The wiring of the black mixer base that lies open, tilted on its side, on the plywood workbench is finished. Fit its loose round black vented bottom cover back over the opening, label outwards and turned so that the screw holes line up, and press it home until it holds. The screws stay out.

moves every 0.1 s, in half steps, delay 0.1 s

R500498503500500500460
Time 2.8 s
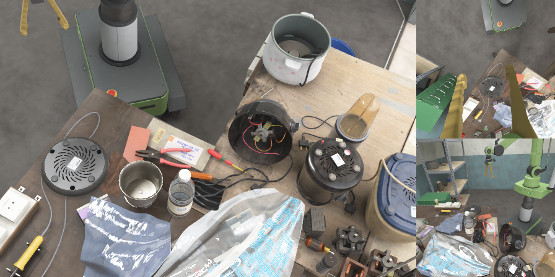C559 R416773489500600500595500531096e448638609

R501500498498506499460
R505506494498514496460
R510512488499522494500
R514516483499530492460
R516520480498534490467
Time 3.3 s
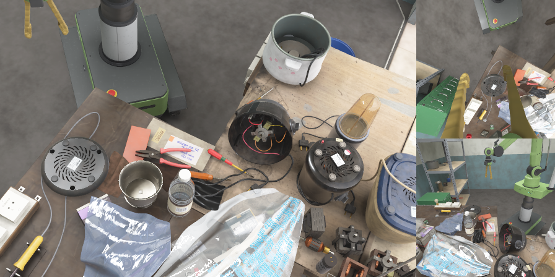C559 R417775487503600499598497518079e447638607

R516520480498536490500
R518520478498536490500
R518520478498536490500
R518520478498536490500
R516518480498538490500
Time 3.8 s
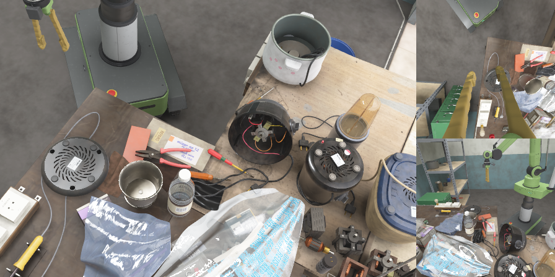C559 R422781480511599494598488485050e445640599

R516518480498538490500
R518520478498536490500
R518520478498536490500
R516520480498536490500
R518520478498536490500
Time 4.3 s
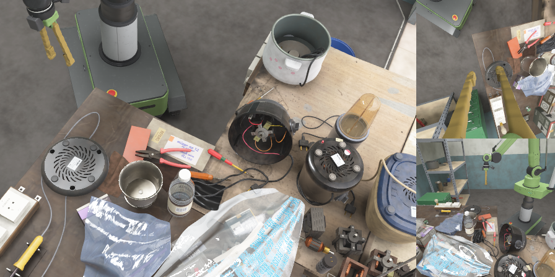C559 R427787474517598488585480452050e443641593

R518520478498536490500
R515518479498536490500
R516518477496538492500
R518520478496538492500
R518520478498536490500
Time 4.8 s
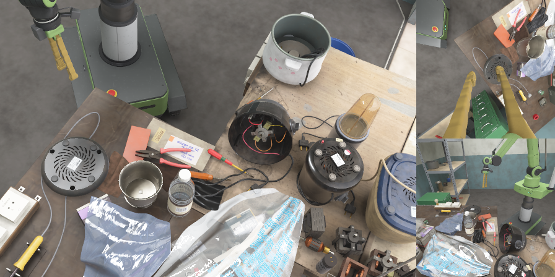C559 R432793468519596479562472426050e443643587

R515520479496536489500
R515518479496536489500
R516518480498536490500
R516520477499536492500
R516520477498536490500
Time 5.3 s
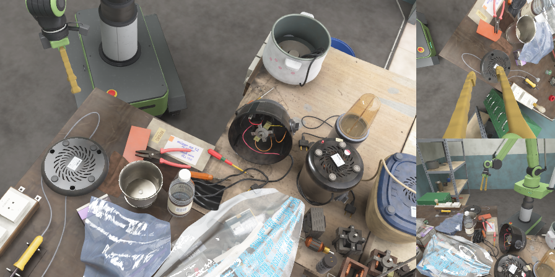C559 R437799461519594471530466411050e443645581

R515518479498538490500
R518520478498538490500
R518520478496536492500
R515526479498536490500
R516530477498536490500
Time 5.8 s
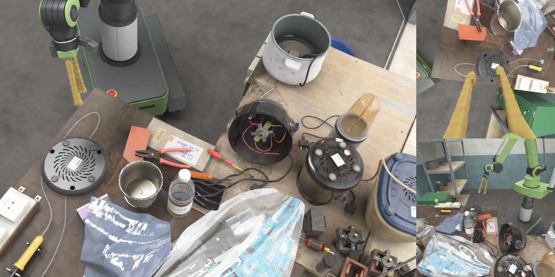C559 R441806455516591463495463407050e444647574

R517536475498536490500
R517544475498536490500
R519554474498536490500
R519564474498538490500
R520576472499536492500
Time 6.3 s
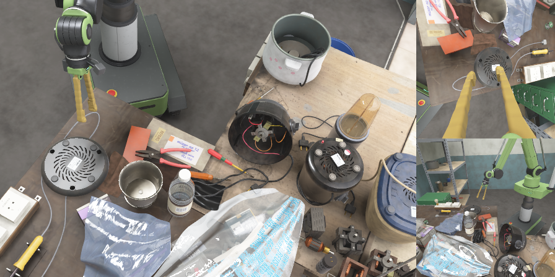C559 R446819447510589456460463416050e445654561

R520584472499534492500
R518576478498528493500
R513558484498520496500
R506532492500510497500
R503512497
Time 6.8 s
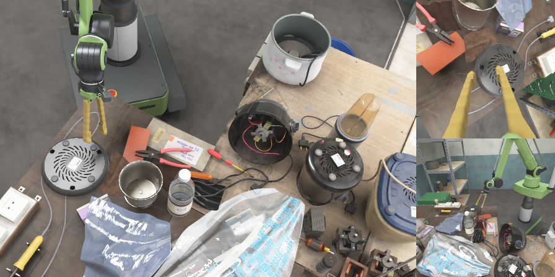C559 R451839441504588453437465430050e449669539

hold
hold
hold
hold
hold
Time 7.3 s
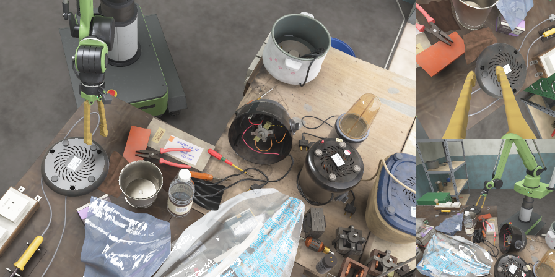C559 R451839441504588453437466430050e449669539

R497494503
hold
hold
hold
R501520496500500497500
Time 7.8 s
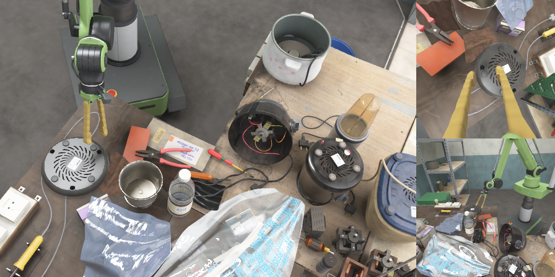C559 R451839441504588453437466430050e449669539

R502544488
R502558488
R501554498
R500542503
R499526502
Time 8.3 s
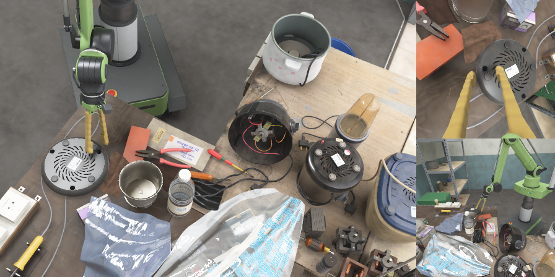C559 R451851439505588453437466430050e449678530

R499510502
hold
hold
hold
hold
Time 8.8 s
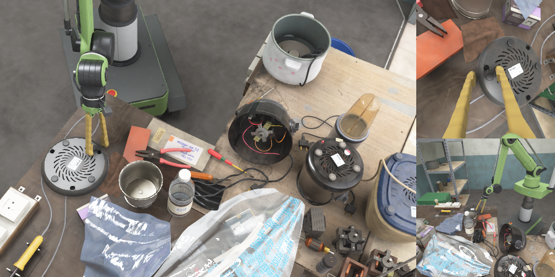C559 R451854439505588453437466430050e449681527

R500498500498500499479
R500500500
hold
hold
hold
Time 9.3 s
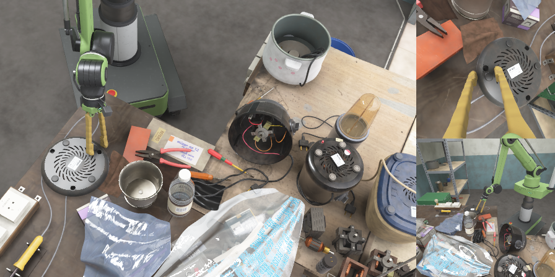C559 R452854439505588452437466430041e449681527

hold
hold
hold
R497480500504500498500
R497452500505498497490
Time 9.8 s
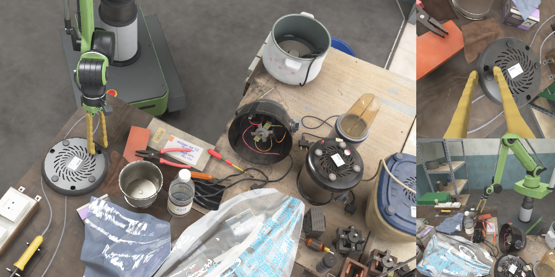C559 R452853439505588452437466430037e449680528

R496422502504496495500
R496400505503496497500
R498392506504496495500
R501390506502496494500
R509392508504494493500
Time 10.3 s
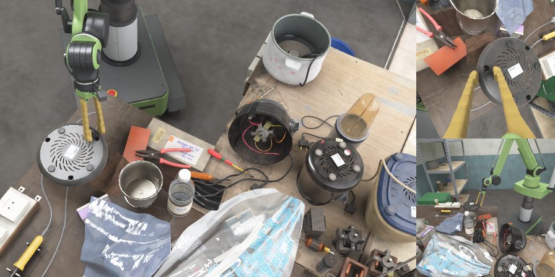C559 R451830440510590458438473426037e447665544

R518392512508492491500
R532398518510488488500
R545404521513486484500
R561412526515486484500
R570420531517484483500
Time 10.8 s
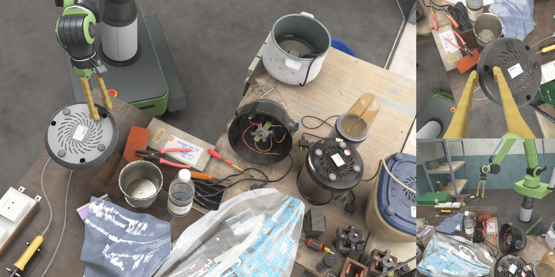C559 R460802444524592470444488418037e448651566

R579430533519482480500
R585438535521482478500
R589452534521482478500
R590464532522480476500
R589476526523480475500
